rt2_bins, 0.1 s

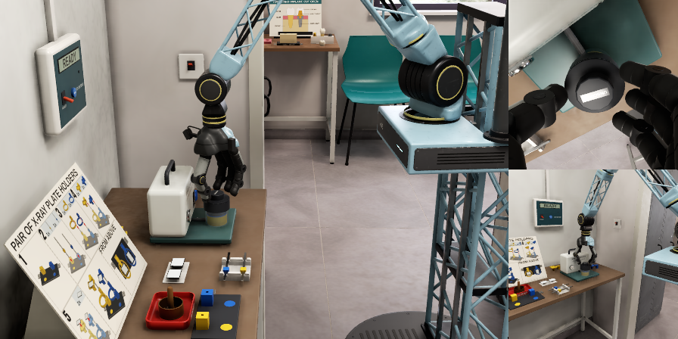R 641 93 119, 0 -1 -100, -66 -75 1, 61, tips 0 -39 175, 30 34 178, 0 45 178, -30 34 177. Base. Camera 619 1759 787, -4 -94 -35, -100 5 -1

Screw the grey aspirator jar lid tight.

0 128 128 129 127 128 163 121 128 126 128 128 131 128 128 130 128 128 131 128 128 128 128
